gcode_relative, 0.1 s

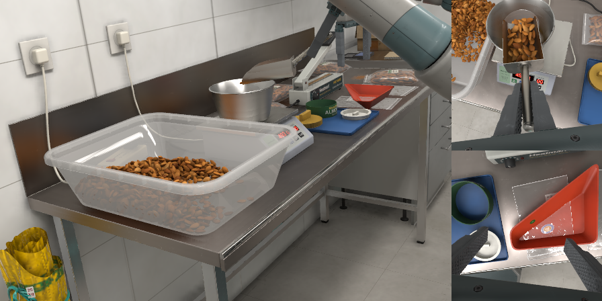R 760 -232 170, 0 0 -100, 0 -100 0, 128. L 536 214 287, 40 32 -85, 62 -78 0, 14. Base. Camera -396 1210 508, 76 -56 -33, -61 -78 -10

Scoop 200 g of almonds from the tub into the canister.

T1 G91 G1 X0.6 Y0.5 Z-0.3
T2 G91 G1 X0.7 Y0.6 Z-0.4 A0.0 B0.0 C0.0 S0.0
